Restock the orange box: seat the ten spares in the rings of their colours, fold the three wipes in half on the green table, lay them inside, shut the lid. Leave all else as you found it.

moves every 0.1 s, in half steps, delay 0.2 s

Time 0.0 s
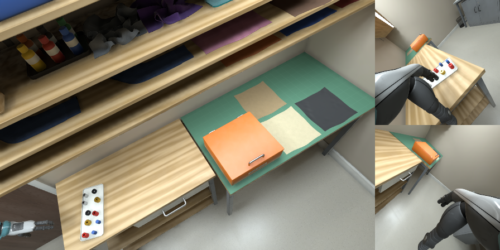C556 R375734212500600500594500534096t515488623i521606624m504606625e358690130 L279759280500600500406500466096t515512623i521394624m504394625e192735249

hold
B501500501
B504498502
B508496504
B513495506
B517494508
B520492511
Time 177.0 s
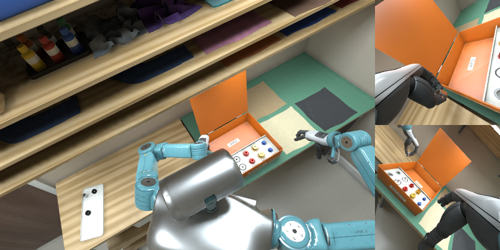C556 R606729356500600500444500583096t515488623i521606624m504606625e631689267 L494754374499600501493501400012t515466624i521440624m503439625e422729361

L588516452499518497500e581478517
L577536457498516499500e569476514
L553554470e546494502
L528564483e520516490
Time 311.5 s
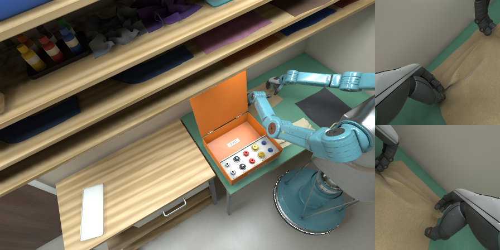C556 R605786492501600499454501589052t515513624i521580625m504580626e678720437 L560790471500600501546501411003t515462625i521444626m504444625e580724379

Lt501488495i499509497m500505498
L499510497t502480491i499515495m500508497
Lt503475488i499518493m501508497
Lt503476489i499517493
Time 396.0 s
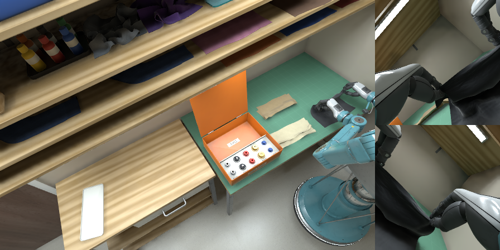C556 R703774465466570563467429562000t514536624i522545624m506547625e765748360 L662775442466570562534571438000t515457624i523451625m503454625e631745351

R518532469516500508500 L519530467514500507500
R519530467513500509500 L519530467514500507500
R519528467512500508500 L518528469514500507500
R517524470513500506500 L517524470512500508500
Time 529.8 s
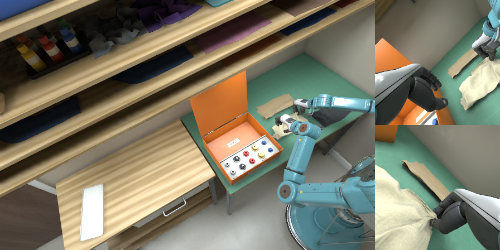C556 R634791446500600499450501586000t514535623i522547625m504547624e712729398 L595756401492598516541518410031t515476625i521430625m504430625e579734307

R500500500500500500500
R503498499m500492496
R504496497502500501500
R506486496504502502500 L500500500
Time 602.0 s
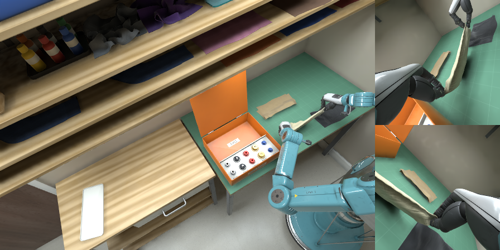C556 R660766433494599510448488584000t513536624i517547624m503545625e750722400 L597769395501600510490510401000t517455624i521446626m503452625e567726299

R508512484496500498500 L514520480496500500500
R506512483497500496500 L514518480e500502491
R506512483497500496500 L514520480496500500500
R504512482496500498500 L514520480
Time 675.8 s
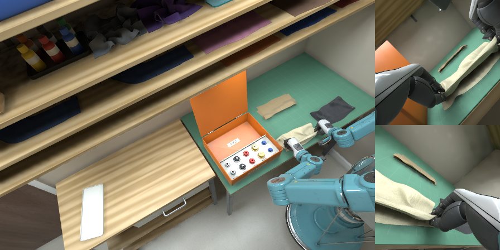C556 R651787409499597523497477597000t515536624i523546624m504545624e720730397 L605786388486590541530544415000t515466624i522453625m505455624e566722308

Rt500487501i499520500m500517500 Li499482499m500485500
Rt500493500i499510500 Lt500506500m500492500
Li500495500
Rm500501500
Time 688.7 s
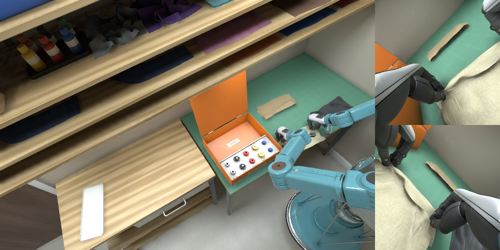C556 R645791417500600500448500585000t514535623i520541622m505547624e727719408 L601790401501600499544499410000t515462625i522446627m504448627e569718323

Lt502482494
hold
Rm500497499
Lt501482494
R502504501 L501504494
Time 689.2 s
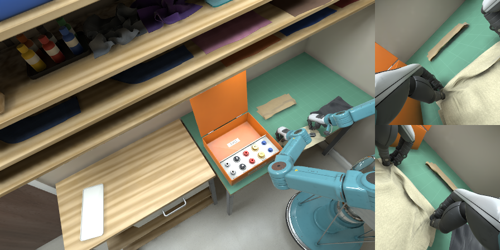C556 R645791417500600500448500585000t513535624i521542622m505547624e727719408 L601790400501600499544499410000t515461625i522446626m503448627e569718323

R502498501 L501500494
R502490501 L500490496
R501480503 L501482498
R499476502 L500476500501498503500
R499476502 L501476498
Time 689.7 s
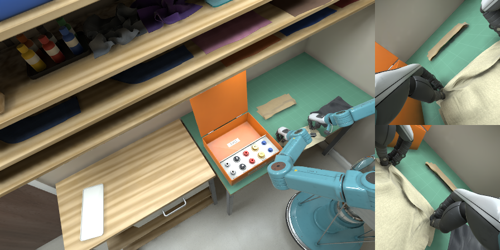C556 R646788418500600500448500585000t513536624i520541622m505547624e728718409 L601788400501600498544498410000t515461625i522446626m503448627e568718322

R500480500498502499500 L501478498
R500482500 L501482498
R499486502 L500486500
R499490502 L500490500
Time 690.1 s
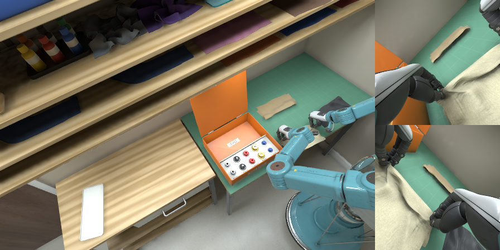C556 R645784418500600499449501586000t513536624i520542622m505547624e728717410 L601784399500600499545499410000t515461625i522446626m503448627e567716322

hold
R500498500m500497499
hold
hold
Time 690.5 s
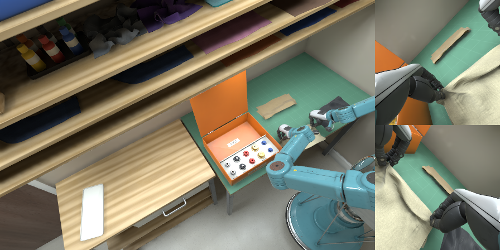C556 R645782418500600499449501586000t513535624i520542622m504547624e728716410 L601782399500600499545499410000t515461625i522446626m503448627e566716322

Rt503512496
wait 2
R501496498 L501496498
R501490498 L501490498
R501484498 L502484496500498500500
R501480498 L503480495
R502476496503500499500 L502476492
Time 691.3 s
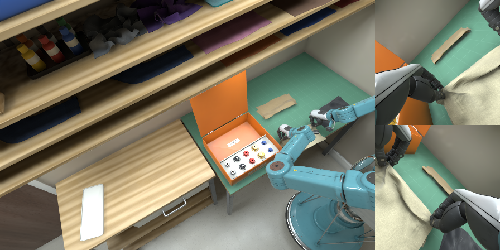C556 R646781418500600499449501586000t513536624i520541622m504547624e729716411 L601781399500600499545499410000t515461625i522446626m503448627e566716322

R502474496e500486509 L502472492502500501500e489486499
R502472496 L504472493
R502472496 L504472493501498498500
R503472495500502500500 L504472493
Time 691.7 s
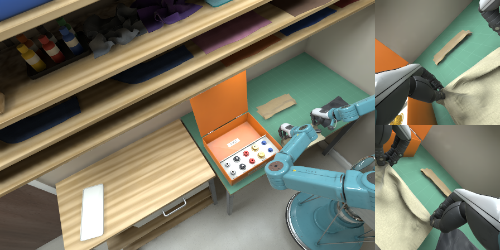C556 R646776417500600501449500586000t513536624i520541622m504547624e729713412 L602776397500600500545500411000t515461625i522446626m503448627e564713322

R503472495 L504474491
R502472496 L504474491
R502472496 L504474491
R503474495 L504472493500498500500
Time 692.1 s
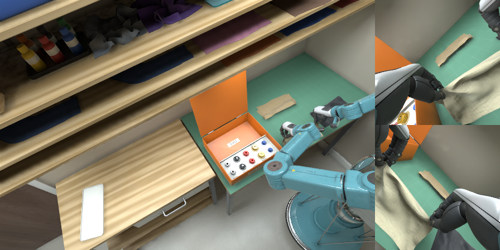C556 R646771416500600501449500586000t513536624i520541622m504547624e730712413 L602771396501600500546500411000t515461625i522446626m503448627e563712321

R503474495 L504472493
R504472495 L504472491
R504472495 L504474491
R504474497e500484509 L504474491
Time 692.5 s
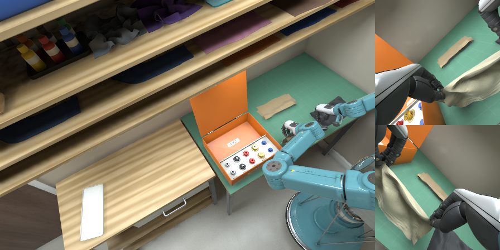C556 R647765415500600501449500586000t513536624i520541622m504547625e730710414 L603765394501600500547500412000t515461625i522446626m503448627e562710321

R502474496 L504474491500498500500
R503474495 L504474491e495486506
R503474495 L505474489
R504476495 L504474491
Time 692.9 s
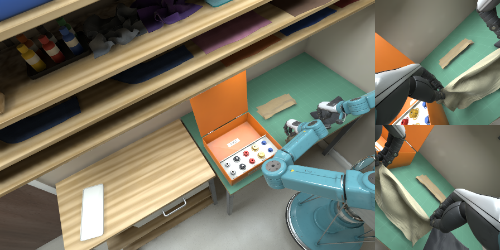C556 R648759414500600501449500586000t513536624i520541622m504547624e730707416 L604759392501600500547500412000t515461625i522446626m503448627e561709321

R503478495 L506476492
R502482496 L504482495
R501488498 L503490495
R500494500 L501494498
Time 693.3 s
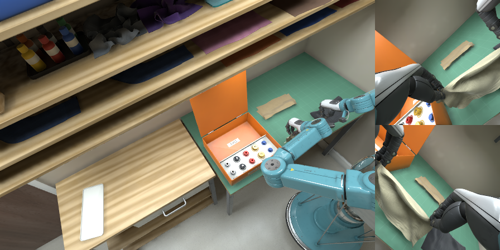C556 R648754413500600501449500586000t513536624i520541622m504547624e730706417 L605753390500600500548500412000t515461625i522446626m503448627e559706322

R500498500
hold
hold
hold
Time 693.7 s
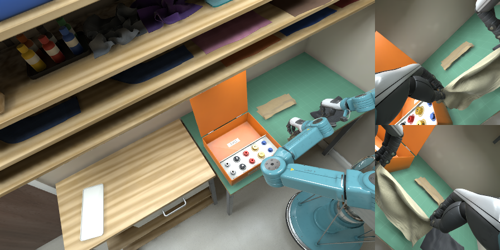C556 R648752413500600500449500586000t513536624i520541622m504547624e730705417 L606752390501600500548500412000t515461625i522446626m503448627e559706322

hold
hold
hold
hold
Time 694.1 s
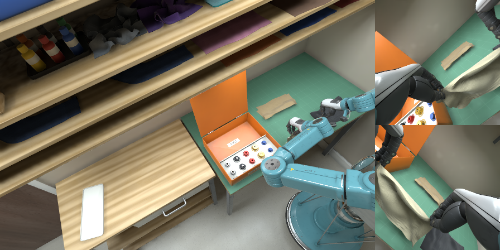C556 R648752413500600500449500586000t513536624i520542622m504547624e730705417 L606752390501600500548500412000t515461625i522446626m503448627e559706322

hold
hold
hold
hold
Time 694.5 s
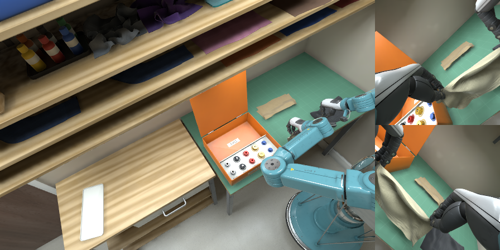C556 R648752413500600500449500586000t513536624i520542622m504547624e730705417 L606752390501600500548500412000t515461625i522446626m503448627e559706322

hold
hold
R503498495 L503500495
R507498490498500499500 L508500488498498499500
R512498484496500498500 L511502481496498498500
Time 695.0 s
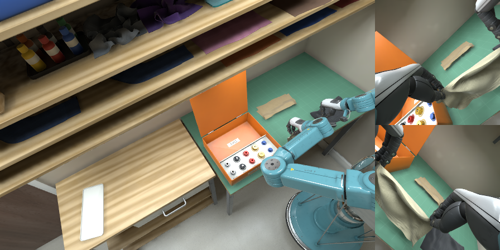C556 R648752413500600500449500586000t513536624i520542622m504547624e730705417 L606752390501600500548500412000t515461625i522446626m503448627e559706322

R516498481495500497500 L516502477496500498500
R518498478495500497500 L518504473494500499500
R518498473495500497500 L519506471494500499500
R520498472495500497500 L519508469495500497500
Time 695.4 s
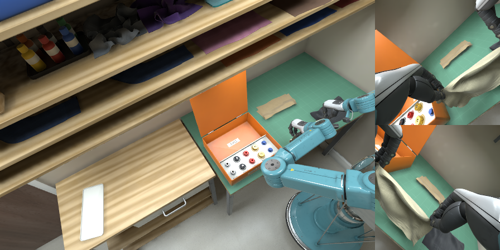C556 R651752410501600498449502586000t513536624i521542622m504547625e731706417 L608752386501600498548498412000t515461625i522446626m503448627e560707322

R519498471495500497500e506496501 L519508469495500497500
R519500471493500496500 L518508469493500496500
R519502471494498495500 L519508469491500496500
R519506469492500494500 L519512469491500496500
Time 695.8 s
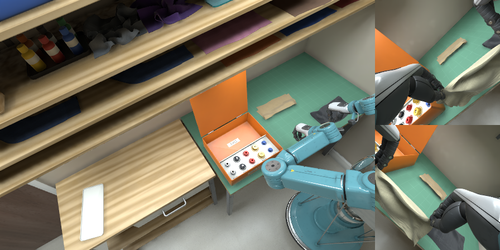C556 R655751403503600494449507586000t513536624i521542622m504547625e733706416 L612754379503600494548493413000t515461625i522446626m503448627e561709321

R520510468490500493500 L520512468491500496500e503506499
R519514467489500495500 L519514467489500495500
R518516469489500495500 L518514469489500495500
R516520472489500495500 L518518473489500495500
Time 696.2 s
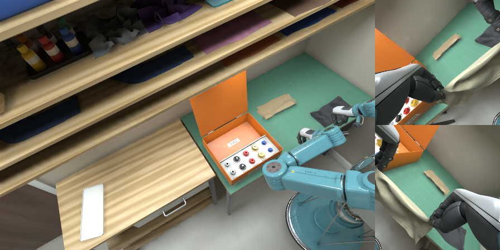C556 R659753396507599488449514585000t513536624i521542622m504547625e734708415 L617756372506599487548486413000t515461625i522446626m503448627e562711320

R513522478492500494500 L513522478492500494500
R509526487495500496500 L509524487495500496500
R507530490496500498500 L505528489496500498500
R505534494 L505534494
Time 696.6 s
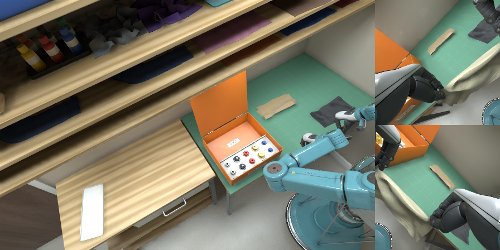C556 R663757391511598481450522584000t513536624i521542622m504547625e735710414 L620760367510598481547478414000t515461625i522446626m503448627e563714318

R504538495 L504538495
R503540495 L503540495
R502538496502500501500e505510494 L502540496e504510493
R499538502504500502500 L499538502504500502500
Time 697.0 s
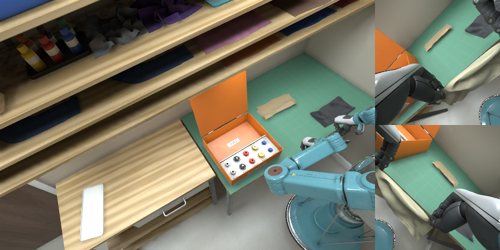C556 R664765390511597480450523584000t513536624i521542622m504547625e736714411 L621768365511597480547477415000t515461625i522446626m503448627e564717316

R498536508505500503500 L498536508505500503500
R494534513505500503500 L493534514505500503500
R491532518505500504500 L490532520505500503500
R487528522505500504500 L489528523507500504500
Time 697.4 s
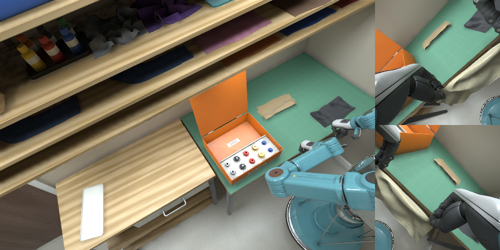C556 R664772390511598482450521584000t513536624i521542622m504547625e737715410 L621775366510598481547479414000t515461625i522446626m503448627e565718315

R487524527507500504500 L489522523507500504500
R487520527507500504500 L486516524507500504500
R485516526506500505500 L486512524505500503500
R484512528505500504500 L486510524507500504500
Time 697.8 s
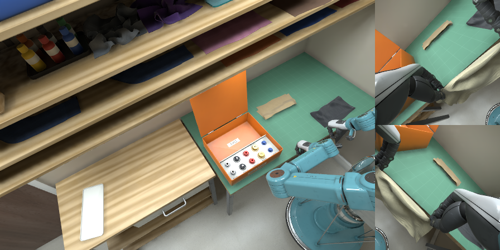C556 R661778395508599487450515585000t513536624i521542623m504547625e737717409 L618781371507599486548485414000t515461625i522446626m503448627e566720315

R483510530507500504500e491494505 L487508527507500504500e498494508
R482510531507500504500 L485506526507500504500
R481510533507500504500 L484504528507500504500
R483508534506500505500 L484506528505500503500
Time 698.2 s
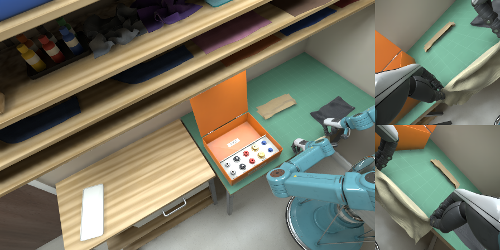C556 R657781401505599491449510586000t513536624i521542622m504547625e735716409 L615783377504599491548490413000t515461625i522446626m503448627e566719316

R481504533505500504500 L485504531505500503500
R483504534505500503500 L485502531505500503500
R481502533 L482502531505500503500
R482502531504500502500 L482502531
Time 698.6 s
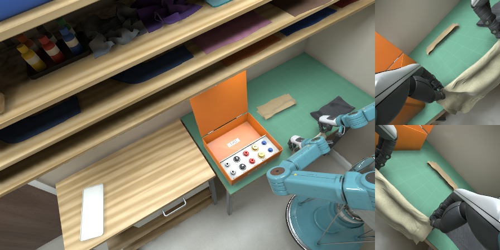C556 R653782409502600495449505586000t513536624i521542622m504547625e734716410 L612784383502600495548494413000t515461625i522446626m503448627e567719318

R482502531504500502500 L481502533504500502500
R484504532503500504500 L481502533505500503500
R481502533503500504500e488492507 L481502533e499492515
R481502533504500502500 L482502531504500502500
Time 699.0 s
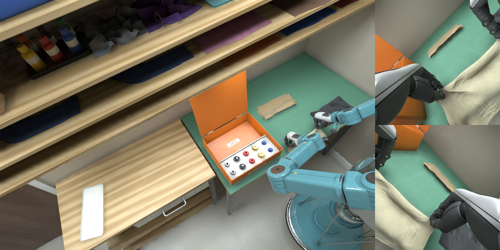C556 R650783416501600498449503586000t513536624i521542622m504547625e732716410 L608785390501600498548498412000t515461625i522446626m503448627e567719320

R481502533504500502500 L481502533
R482502531 L481502533
R481502533 L481502533
R481502533 L484502532
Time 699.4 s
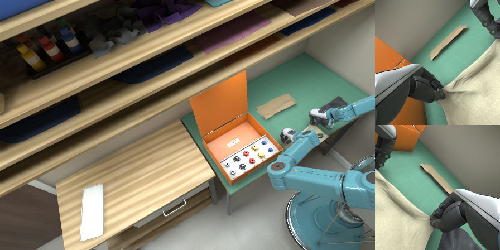C556 R646784422500600499449500586000t513536624i521542623m504547625e729715411 L605785396500600500548500412000t515461625i522446626m503448627e568717322

R482502531 L484502532
R485502531 L483502530
R487502527 L484502528
R489502522 L489502522
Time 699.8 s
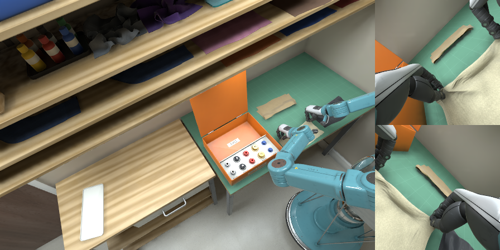C556 R642784429500600500449500586000t513536624i521542623m504547625e725714412 L600786403500600500548500413000t515461625i522446626m503448627e569716326

R492500516 L493502514
R496500509 L495500506
hold
L499500502
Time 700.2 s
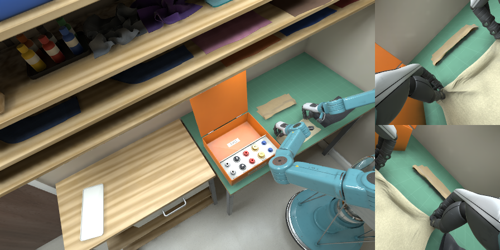C556 R640784434500600500449500586000t513536624i521542623m504547625e723714412 L598786407500600500548500412000t515461625i522446626m503448627e570716328

hold
L500500500
hold
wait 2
R499504502 L499502502e498494504
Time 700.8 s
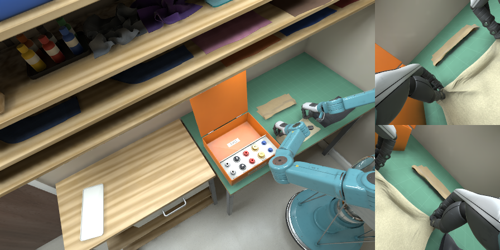C556 R640784434500600500449500586000t513536624i521542623m504547625e723714412 L598786408500600500548500412000t515461625i522446626m503448627e570716328

R496506503 L498504504
R496510505 L497506505
R496514507501500498500e488498501 L497508505
R496514507 L497508505
R496510507 L497506505
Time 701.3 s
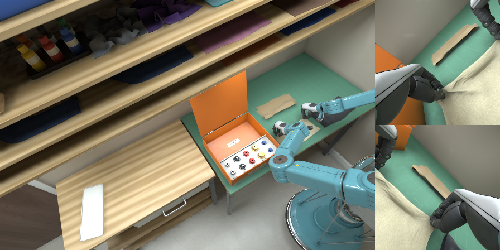C556 R639786434500600500449500586000t513536624i521542623m504547625e721714412 L598787408500600500548500413000t515461625i522446626m503448627e570716329

R498508504 L498504504500502500500
R498506504 L499502502
hold
hold
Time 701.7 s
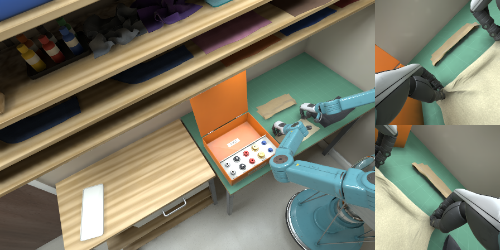C556 R639788436500600500449500586000t513536624i521542623m504547625e720714412 L597788409500600500548500412000t515461625i522446626m503448627e571716329

hold
Lt501483494i498511496m501509496
Rt503506499i500505502m500503500 Lt501491496i499505498m501502497
Rt503495500i502520504m500513500 Lt500506499i499492500m501490499
Rt502487501i502527504m500518501 Lt500516499i500482500m501485499
Rt502485501i500523501m500520501 Lt500519499i499483499m500482499
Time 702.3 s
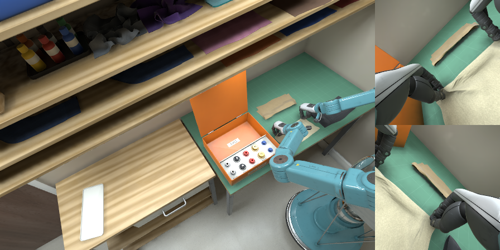C556 R639788436500600500449500586000t514537623i521548625m504551625e720714411 L597788409500600500548500412001t515461624i522445626m504446626e571716329

Ri499513499 Lt500513500i500490499
Rt500496500m500507500 Lt500505500
hold
hold
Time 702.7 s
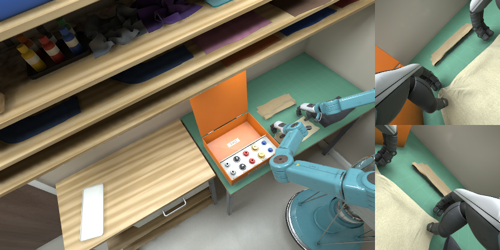C556 R639788436500600500449500586033t515523624i521571625m504571626e720714411 L597788409500600500548500412034t515478624i521429625m504428625e571716329

hold
Lm500501500
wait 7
R500494500 L500496500
R503488499 L500488500
R504478500 L497478501
R504474500 L499474502501500498500
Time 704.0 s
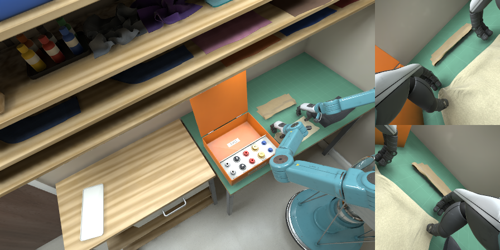C556 R639788436500600500449500586034t515522624i521571625m504571626e721714412 L597788409500600500548500412034t515478624i521429625m504429625e571716329

R503470499 L500472500
R505470498 L498472499
R503474499 L497474501
R503478499 L499478502
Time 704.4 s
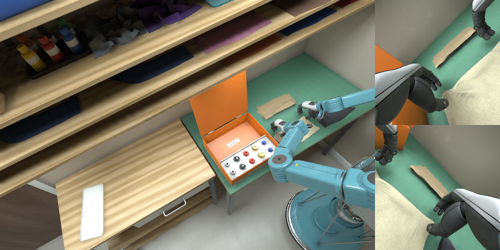C556 R640782436500600500449500586034t515522624i521571625m504572626e723712413 L597782409500600500548500412034t515478624i521429625m504429625e568714329

R503484499 L500482500
R503488499 L500488500
L500494500500498500500
R500498500
